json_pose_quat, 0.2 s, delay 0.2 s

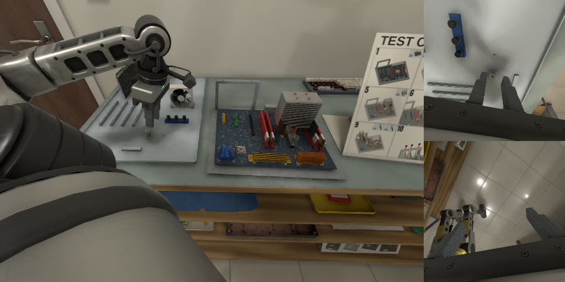R 334 -439 272, 0 0 -100, 0 -100 0, 110. L 247 456 74, -16 18 -97, -81 -59 2, 27. Base. Head 46 45. Camera 96 59 372, 49 51 -70, 72 -69 0
{"right": {"position": [0.334, -0.439, 0.272], "rotation": [0.000, -1.000, 0.000, 0.000], "gripper": 0.110}, "left": {"position": [0.247, 0.456, 0.074], "rotation": [0.044, -0.885, 0.449, 0.111], "gripper": 0.027}, "base": [0.000, 0.000, 0.000], "head": [0.809, 0.779]}

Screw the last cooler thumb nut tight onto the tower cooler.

{"right": {"position": [0.333, -0.439, 0.272]}, "left": {"position": [0.231, 0.478, 0.067], "rotation": [0.049, -0.916, 0.381, 0.120]}, "head": [0.807, 0.779]}
